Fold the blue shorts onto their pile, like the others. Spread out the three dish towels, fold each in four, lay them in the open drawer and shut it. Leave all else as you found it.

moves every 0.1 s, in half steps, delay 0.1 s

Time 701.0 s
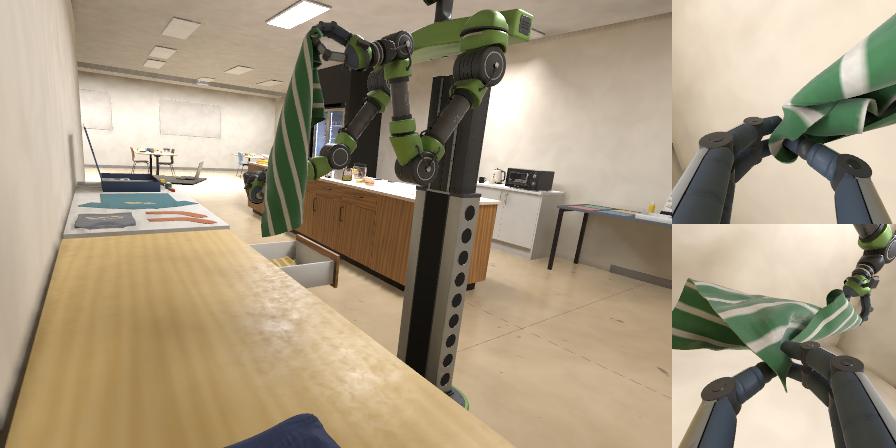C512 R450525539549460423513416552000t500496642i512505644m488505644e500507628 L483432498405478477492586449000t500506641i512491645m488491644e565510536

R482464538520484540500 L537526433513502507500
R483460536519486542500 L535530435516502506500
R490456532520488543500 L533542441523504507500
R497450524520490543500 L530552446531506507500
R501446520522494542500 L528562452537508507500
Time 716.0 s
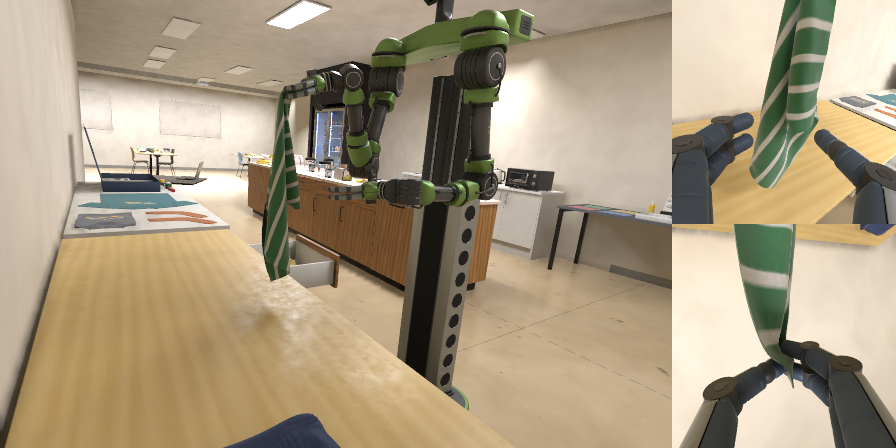C512 R460460548436534431573500432000t500499640i512505645m488506645e529514615 L501533541401510500500500600060t500539645i512462647m488462647e627522573

hold
hold
hold
hold
hold
hold
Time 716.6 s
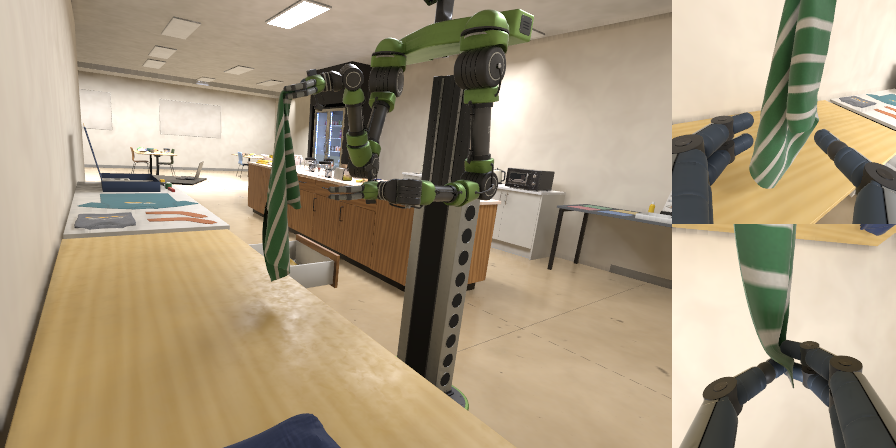C512 R460460548436534431573500432000t500499640i512505645m488506645e529514615 L501533541401510500500500600060t500539645i512462647m488462647e627522573

hold
hold
hold
R500498503500494500500
R501498501500486500500 L504500501t500499500i500501500m500501500
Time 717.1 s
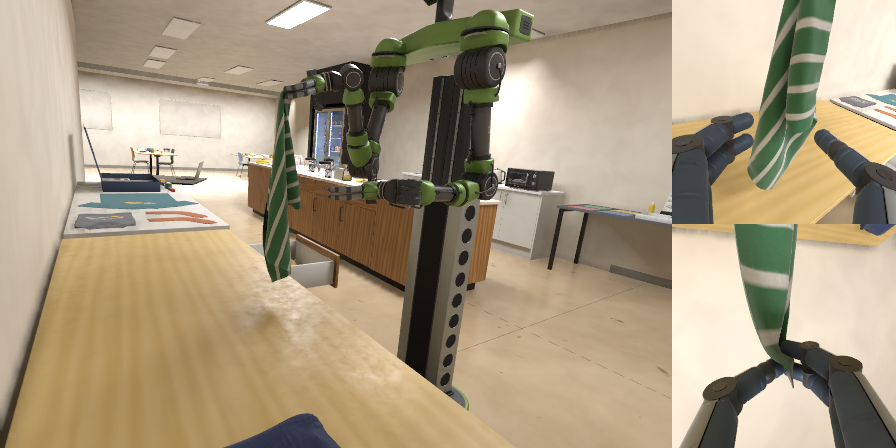C512 R460460548436534431573500432000t500499640i512505645m488506645e529514615 L501533541401510500500500600060t500539645i512462647m488462647e627522573

R499500501500476500500 L506500500500502500500
R500500500499468501500 L507500498
R499498499499464501500 L507500498t500495500i500504500m500504500
R499498499499462501500 L507500498500502500500t500499500i500501500m500501500
R499498499499460501500 L507500498t500494499i500504499m500504499
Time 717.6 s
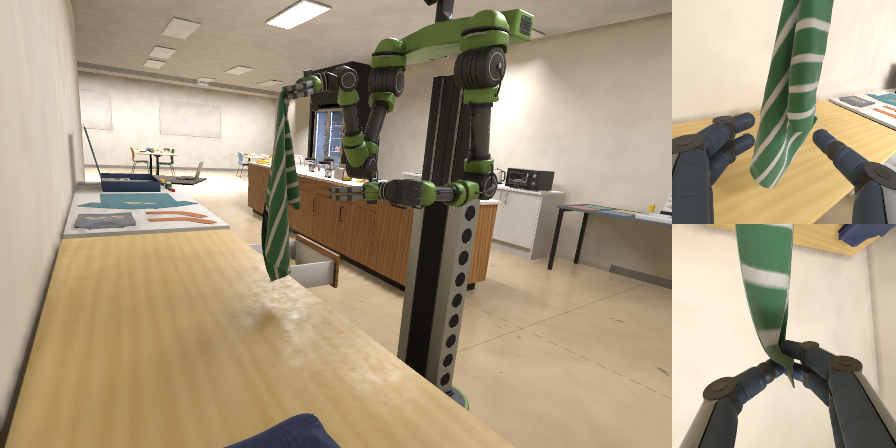C512 R460460547451534420585500448000t500499641i512505645m488506645e527515619 L502533540401510501501500600055t500536646i512464647m488464647e627522573

R499498499499460501500 L508500497500502500500t500501500i500499500m500499500
R499498499497460500500 L507498495500502500500i500499500m500499500
R499498499497460500500 L508498497
R500498497497460500500 L508500497500504500500
R500498497499460501500 L508500497
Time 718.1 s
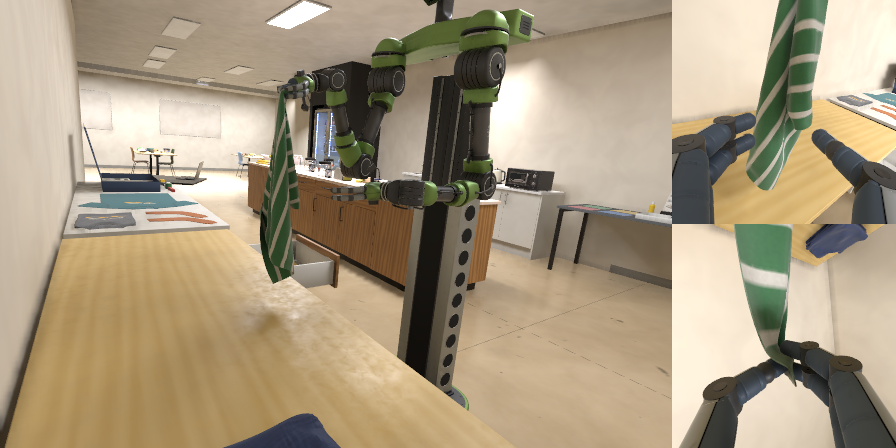C512 R460461545474533409596500473000t500499641i512505645m488506645e522516624 L503533539401510502502500600056t500537645i512464646m488464646e626522573

R498498496499460501500 L508500497
R497498497499460501500 L508500497500502500500
R497498497499460501500 L507500495
R498498496499460499500 L508500497500502500500
R498498496499460499500 L508500497
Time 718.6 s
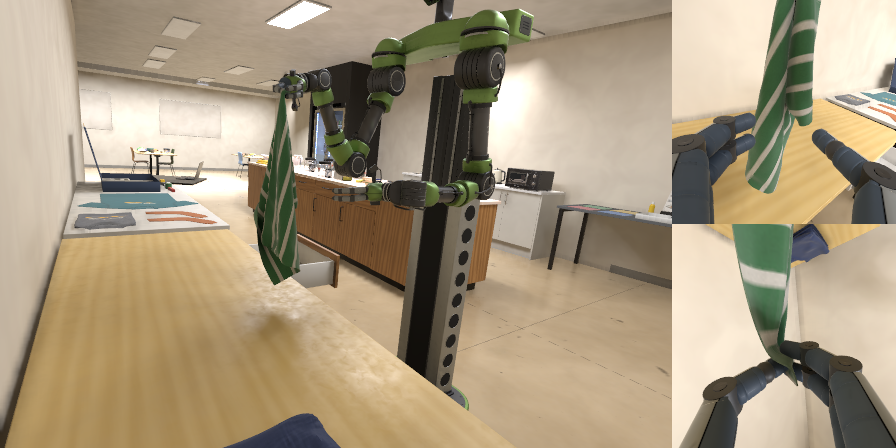C512 R459461544499532405600500499000t500498641i512505645m488506645e515514626 L504533538401510504504500600056t500537645i512464646m488464646e625522574

R498496496499460499500 L508500497500502500500
R498498496499460501500 L507500495500502500500
R498498496499462501500 L507500495
R498498496499462501500 L508500497500504500500
R500498494499460499500 L508500497
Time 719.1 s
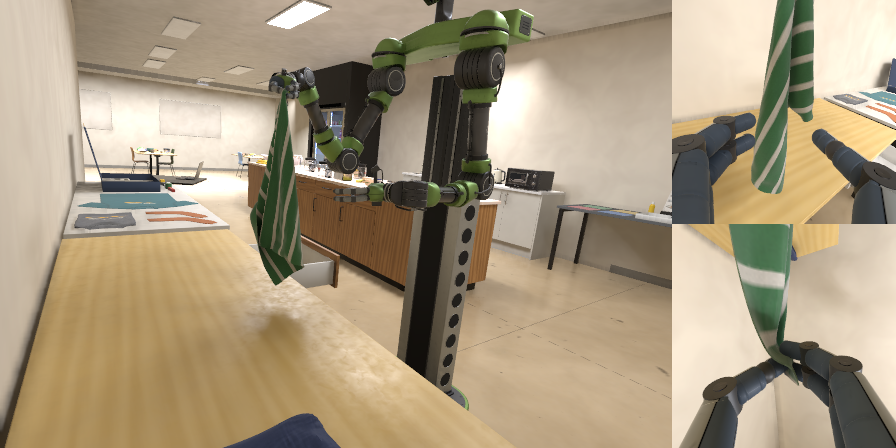C512 R459461543522532408597500523000t500498641i512504644m488506645e509512627 L505534537401510505505500600056t500537645i512464646m488464646e625522574

R500498494499460499500 L510498495
R498498493499460499500 L510500495500502500500
R498498493497460500500 L510500495
R498496493497460500500 L508500497500502500500
R500498494499460501500 L508500497
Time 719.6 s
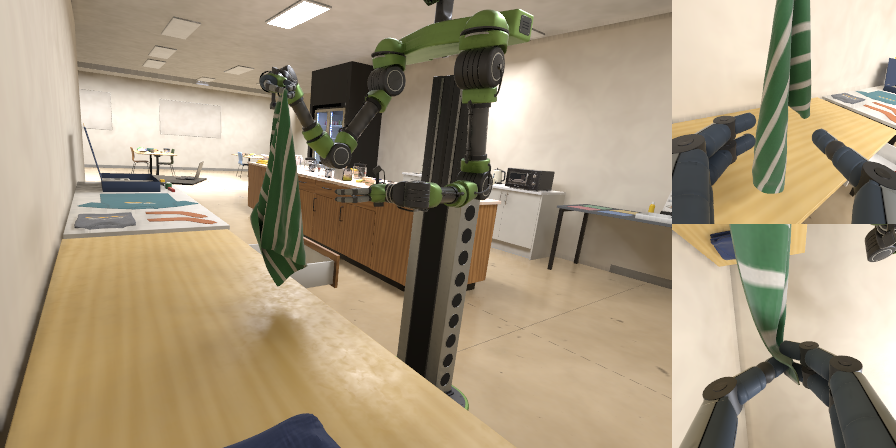C512 R459461542546531417587500548000t500498641i512504644m488506645e501507626 L507534536401510507507500600056t500537645i512464646m488464646e624522574

R500496494499462501500 L508498497500502500500
R498498493500462500500 L508500497500502500500
R498498493499460499500 L508500497
R500498492499460499500 L508500497500504500500
R500498492499460499500 L510500495
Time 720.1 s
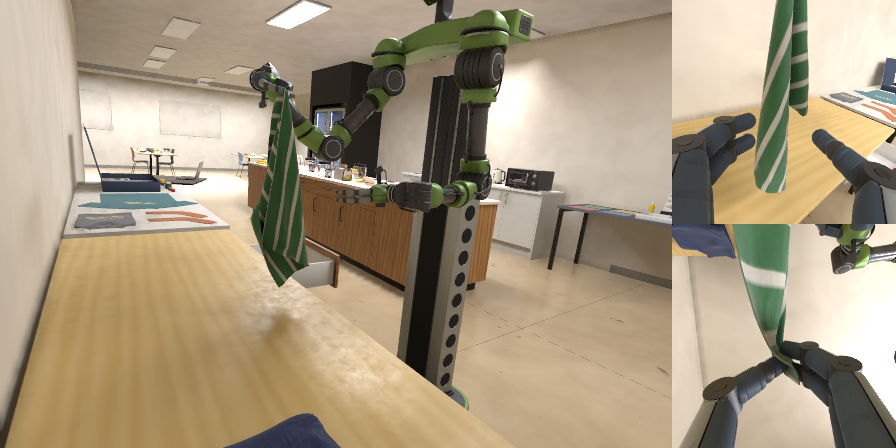C512 R459460540567530432571500570000t500498641i512504644m488505645e493500622 L508534535401511508508500600056t500537645i512464646m488464646e623522574

R501498493500460500500
R501498493500462500500 L510500495499502501500
R501496493500468500500
R501496496500474500500
L504498498
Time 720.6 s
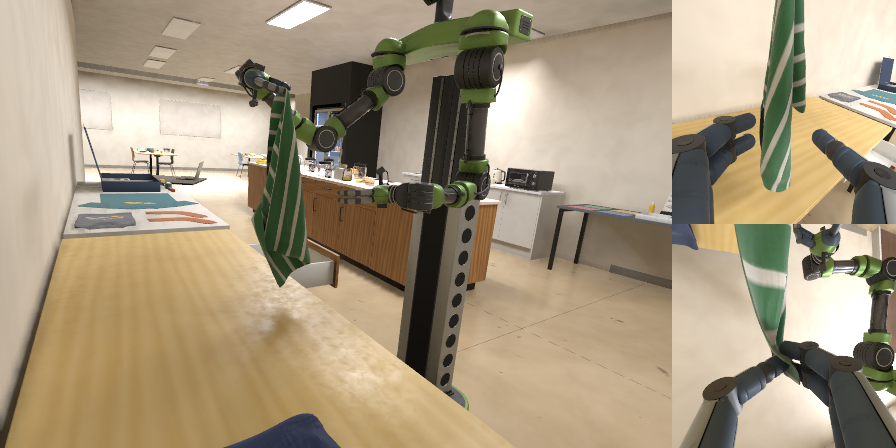C512 R459460539582529451552500586000t500498641i512504644m488505645e486492618 L509534534401510509510500600056t500537645i512464646m488464646e623522574

R503498500
R504500501499496501500
hold
hold
R501498501500500500500
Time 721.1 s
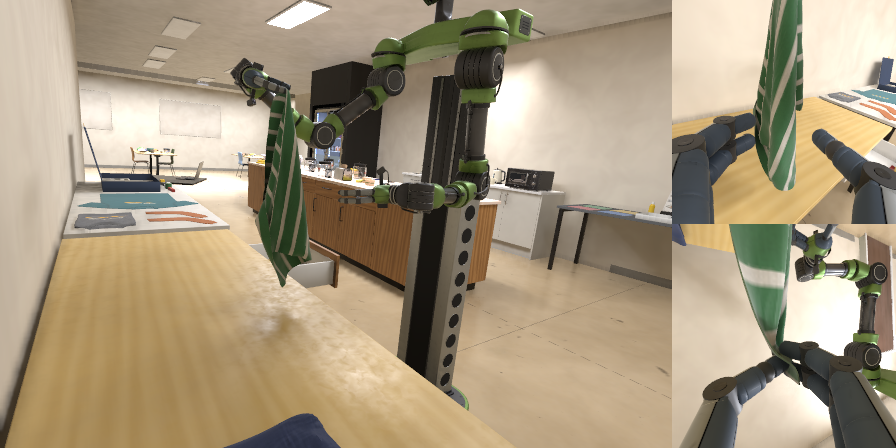C512 R459460539584529455547500588000t500498641i512504644m488505645e484489616 L509534534401510510510500600056t500537645i512464646m488464646e622522574

hold
hold
hold
L504500501
hold
hold
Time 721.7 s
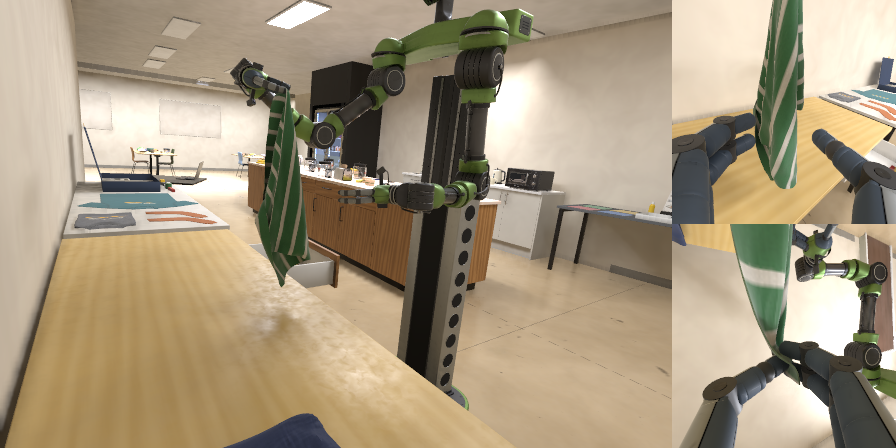C512 R459460539584529455547500588000t500498641i512504644m488505645e484489616 L509534534401510510510500600056t500537645i512464646m488464646e622522574

hold
hold
hold
hold
hold
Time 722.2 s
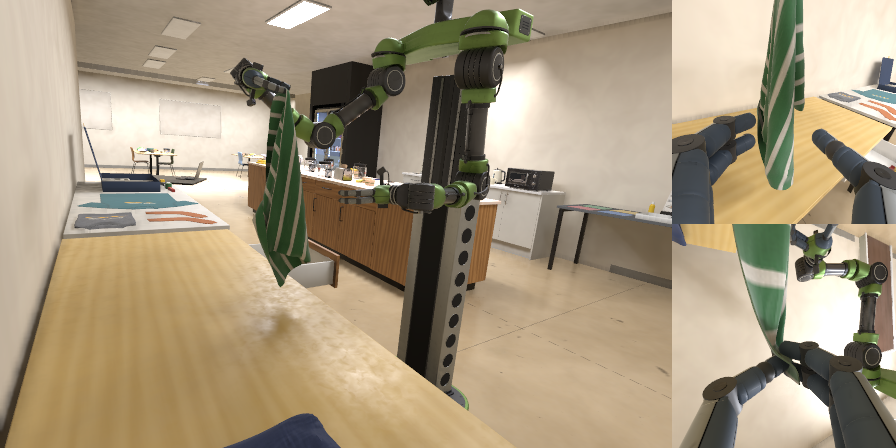C512 R459460539584529455547500588000t500498641i512504644m488505645e484489616 L510534534401510510510500600056t500537645i512464646m488464646e622522574

hold
hold
hold
hold
L494498486500502500500
L487498469500504500500
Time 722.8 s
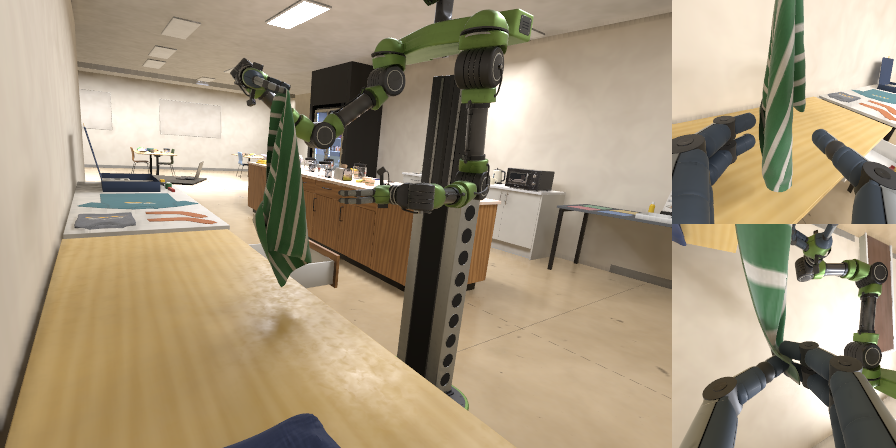C512 R459460539584529455547500588000t500498641i512504644m488505645e484489616 L510534534401510510510500600056t500537645i512464646m488464646e622522574

L475498444500506500500
L466500425500506500500
L459500411500506500500
L456498408500508500500
L452498410500508500500
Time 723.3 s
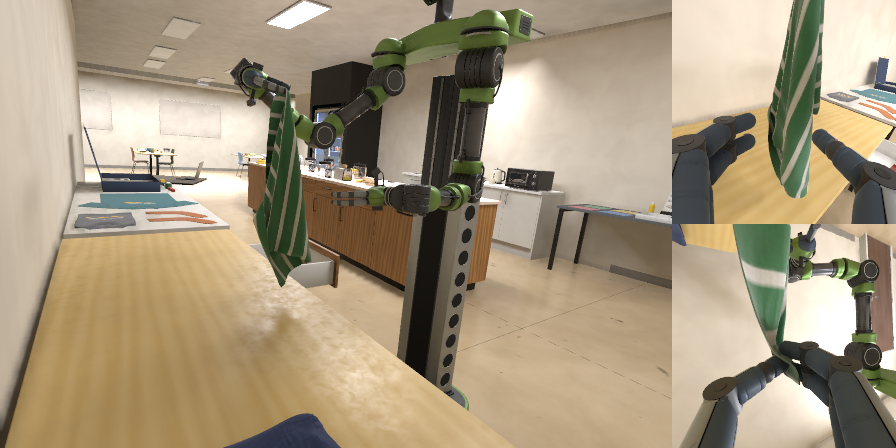C512 R459460539584529455547500588000t500498641i512504644m488505645e484489616 L504534522401510513514500599056t500537645i512464646m488464646e613524565

L446496420499510499500
L432496435499512499500
L417496451499514499500
L406498463500516500500
L401498469500516500500
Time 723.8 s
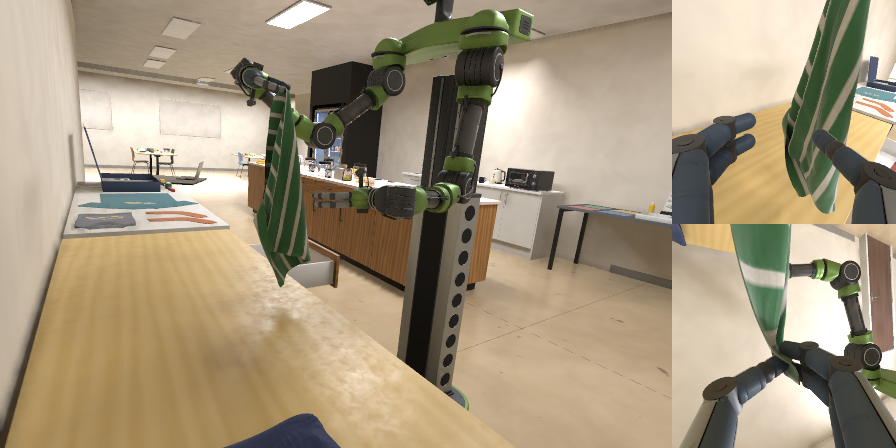C512 R459460539584529455547500588000t500498641i512504644m488505645e484489616 L491534508403510521522500598056t500537645i512464646m488464646e598523547

L401498472500516500500
R503498503 L404496472499514499500
L418496477499512499500
L435496482499510499500
L460498490
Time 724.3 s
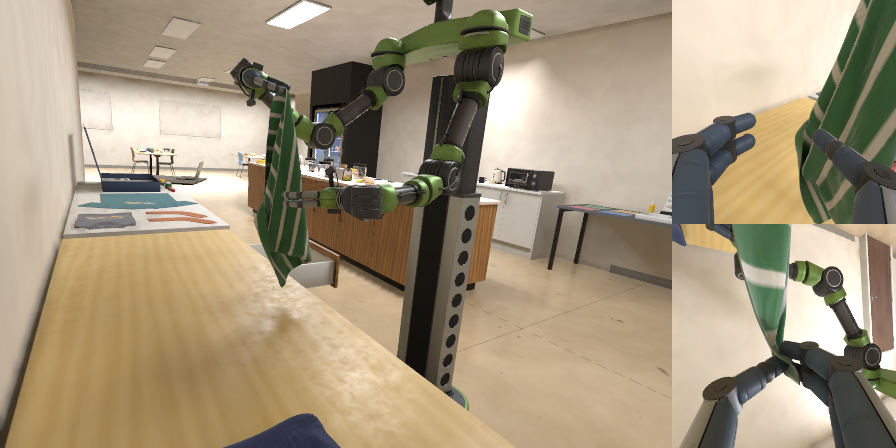C512 R459460539584529455547500588000t500498641i512504644m488505645e484489616 L472534503406510531532500595056t500537645i512464646m488464646e581515531

L481498497500504500500
hold
hold
hold
hold
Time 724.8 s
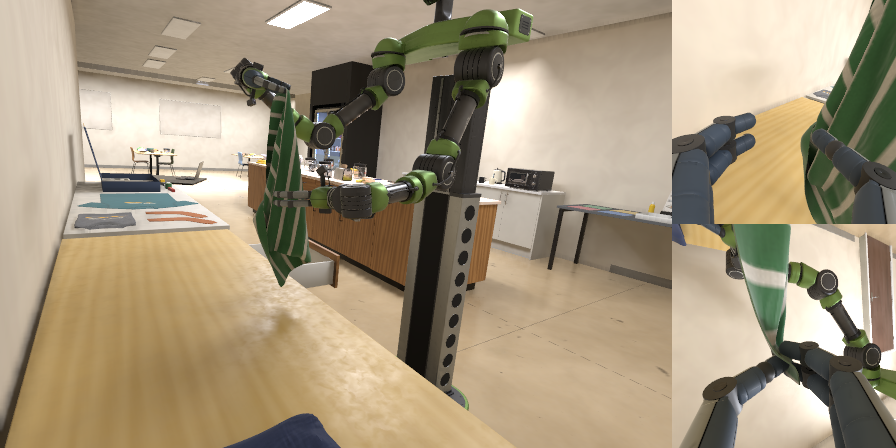C512 R459460539584529455547500588000t500498641i512504644m488505645e485489616 L468534502406510534534500594056t500537645i512464646m488464646e575511526

L522500506500496500500
L544500514500492500500t500501500i500499500m500499500
L578502525500484500500
L603502535500480500500t500502500i500498500
L621502540500476500500i500499500m500499500
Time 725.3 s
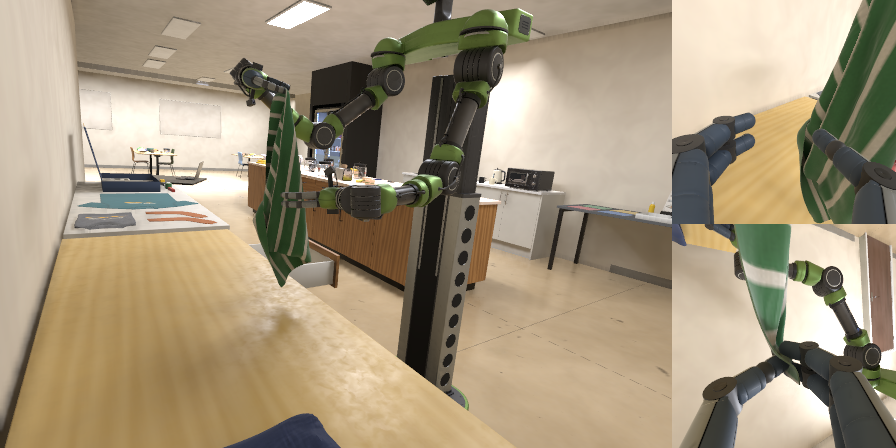C512 R459460539584529455547500588000t500498641i512504644m488505645e484489616 L475535503405511529529500596057t500538645i512464646m488463646e580515531

L625502544500474500500t500502500i500498500m500498500
L613504557501472501500
L595506574500470503500t500502500i500498500m500498500
L568506598502468504500t500501500
L548506617500464506500t500502500i500498500m500498500
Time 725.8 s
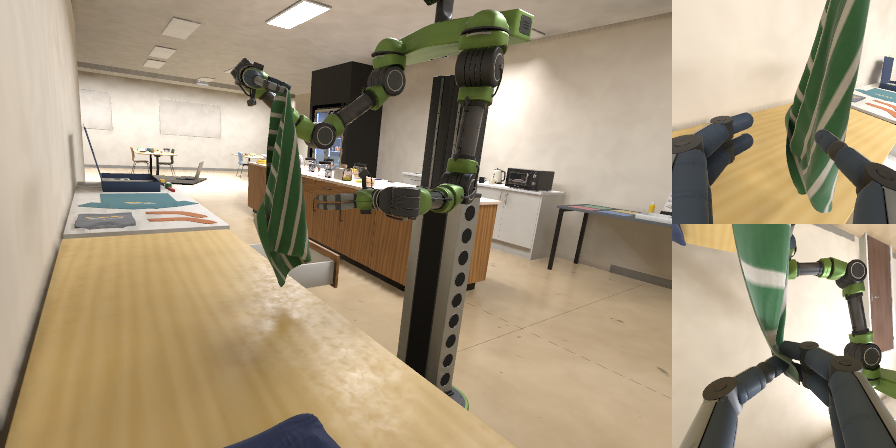C512 R459460539584529455547500588000t500498641i512504644m488505645e484489616 L498536515401510509509500600062t500540645i512461646m488461646e608524558

L534506629500462506500
L527508633499460504500t500502500i500498500m500498500
L516508631499462504500
L501510626499464504500t500502500i500498500m500497500
L472510613500466506500m500498500
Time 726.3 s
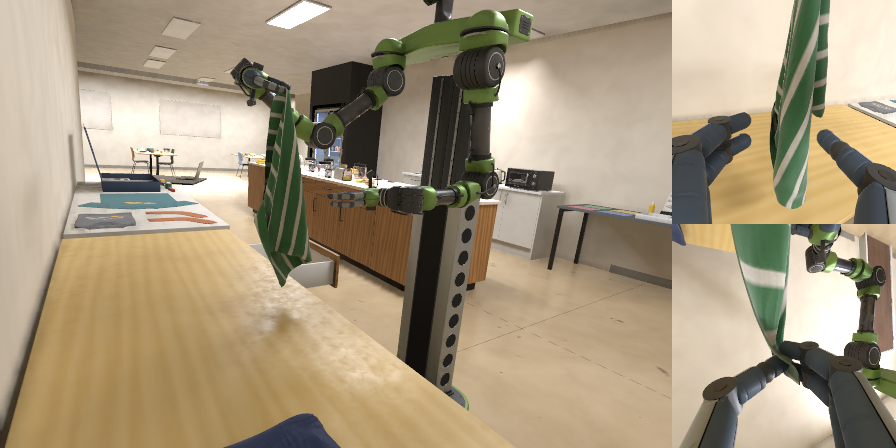C512 R459460539584529455547500588000t500498641i512504644m488505645e484489616 L502537537401508485485500599065t500542645i512459646m488460646e629521574

L444512603500470506500t500502500i500497500m500497500
L421512598499472504500i500498500
L414512594499474504500t500502500i500498500
L422510586499478504500
L441508571499482501500
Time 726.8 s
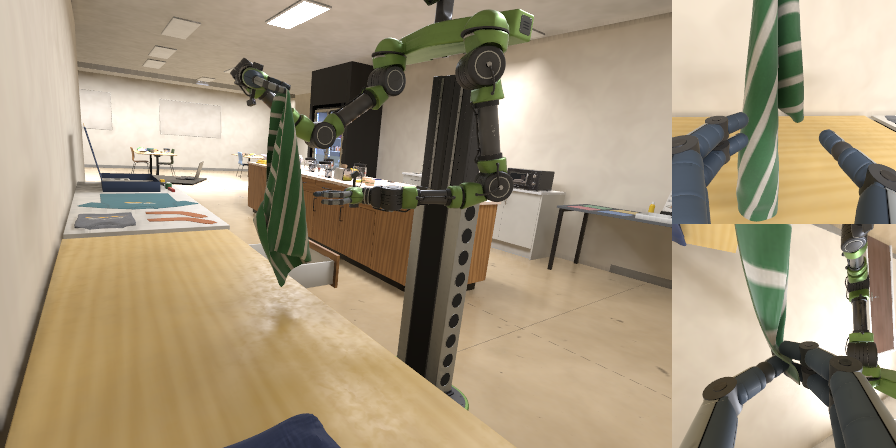C512 R459460538584529455547500588000t500498641i512504644m488505645e484489616 L488540558407504464464499593071t500545645i512457646m488457646e632521559

L465506547
hold
L496502510500498500500
hold
hold
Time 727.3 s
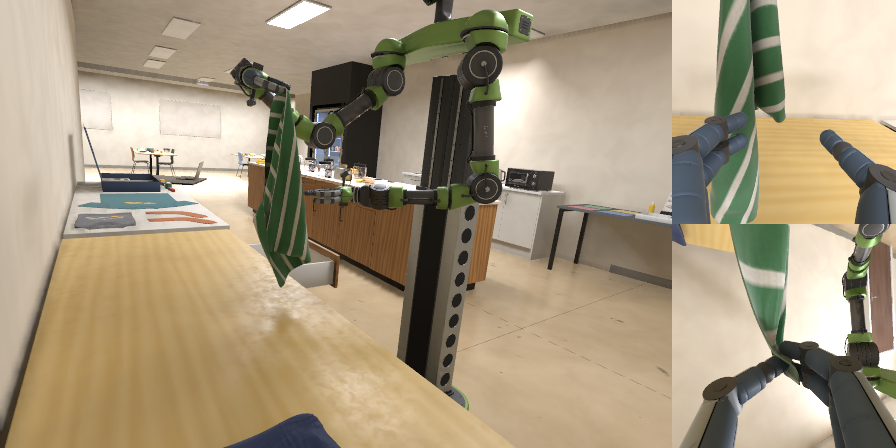C512 R459460539584529455547500588000t500498641i512504644m488505645e484489616 L484540564409504459459500591071t500545645i512456646m488457646e626523557

hold
hold
hold
hold
hold
hold
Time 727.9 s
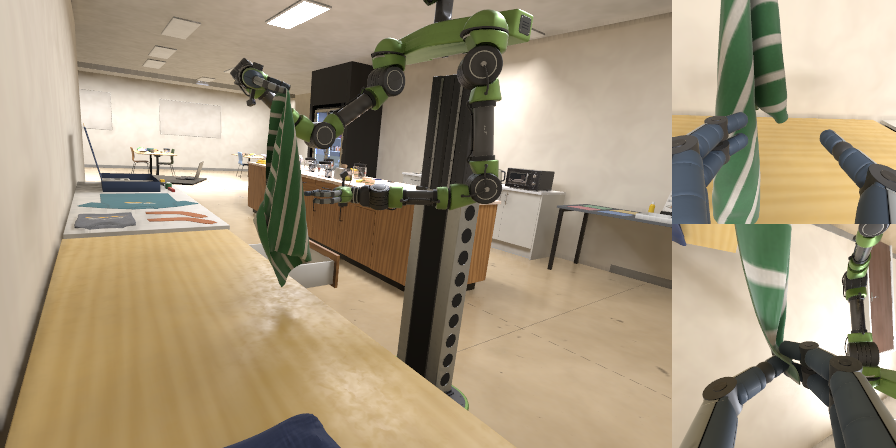C512 R459460539584529455547500588000t500498641i512504644m488505645e484489616 L483541564409504459459500591071t500545645i512456646m488457646e626523557

hold
hold
hold
hold
hold
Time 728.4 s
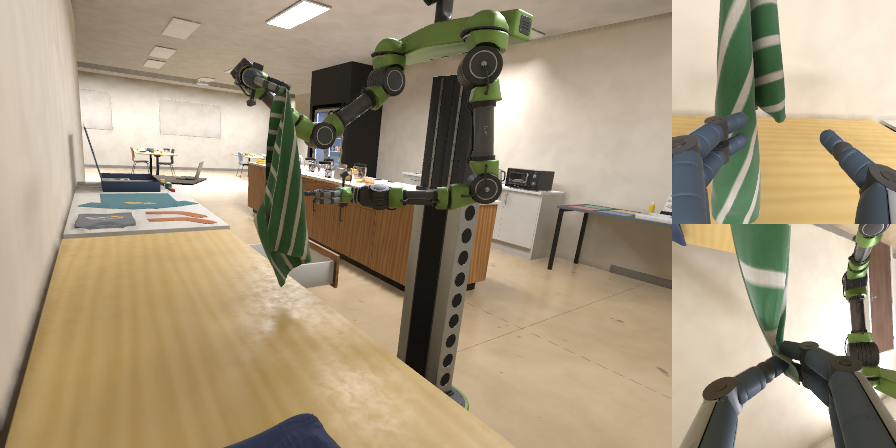C512 R459460539584529455547500588000t500498641i512504644m488505645e484489616 L484541564409504459459500591071t500545645i512456646m488457646e626523557

hold
hold
hold
hold
hold
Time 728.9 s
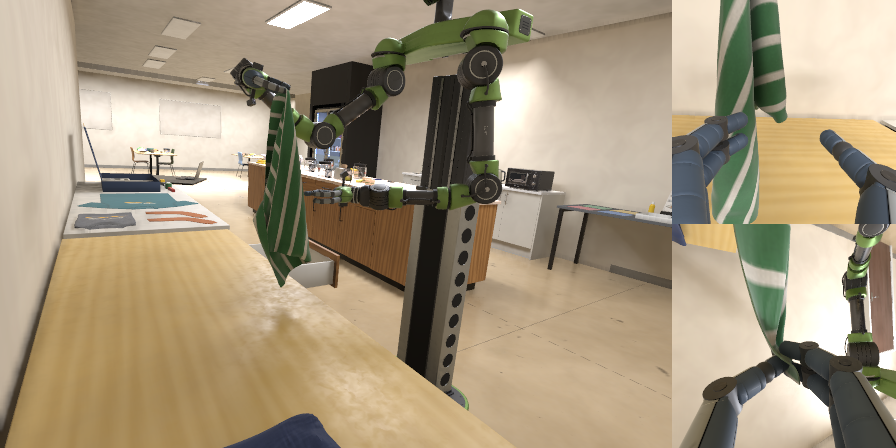C512 R459460539584529455547500588000t500498641i512504644m488505645e484489616 L484541564409504459459500591071t500545645i512456646m488457646e626523557

hold
hold
hold
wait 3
L501498501t500499500i500501500m500501500
L495496509497504500500
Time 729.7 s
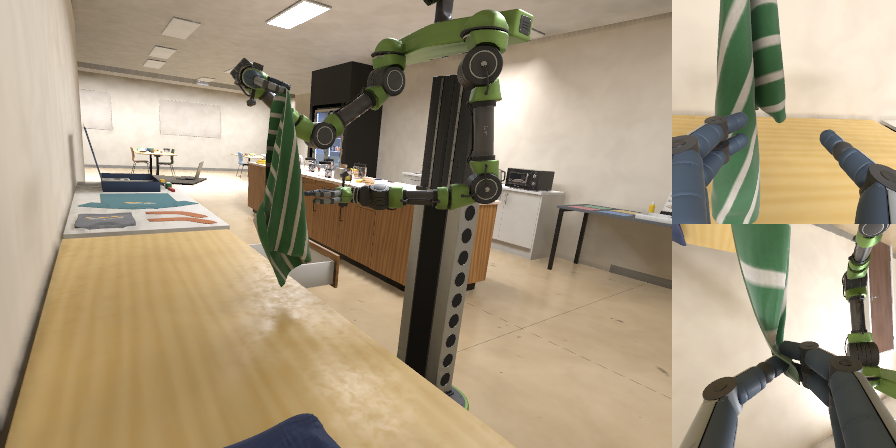C512 R459460539584529455547500588000t500498641i512504644m488505645e484489616 L484541564409504459459500591071t500545645i512456646m488457646e626523557

L488494516496506499500
L483496522494510497500t500496500i500504500m500504500
L480498522494510495500t500498500i500502500m500502500
L478502521494508492500t500495500i500504500m500504500
L478504515493506490500t500499500i500501500m500501500
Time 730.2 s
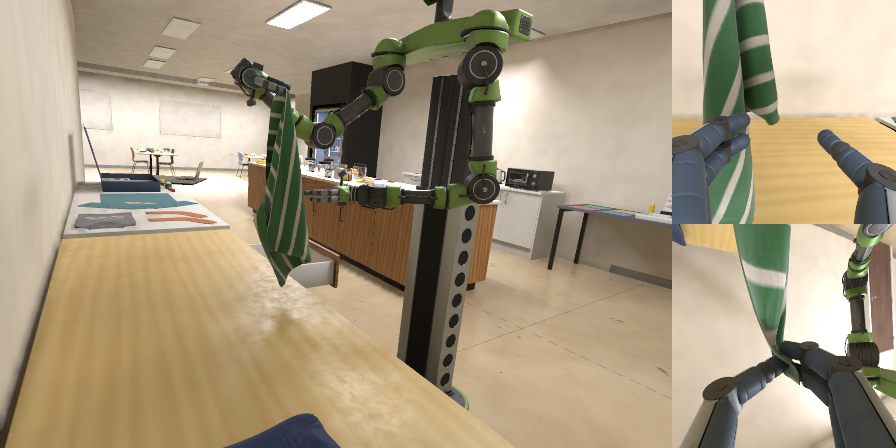C512 R459460539584529455547500588000t500498641i512504644m488505645e484489616 L481540567407504463463503593066t500542645i512459646m488459646e624523558

L479508511491504489500
L482508505492500488500t500499500i500501500m500501500
L483510498491498486500t500499500
L484510494491494486500
L485510486491492486500t500496500i500503500m500503500
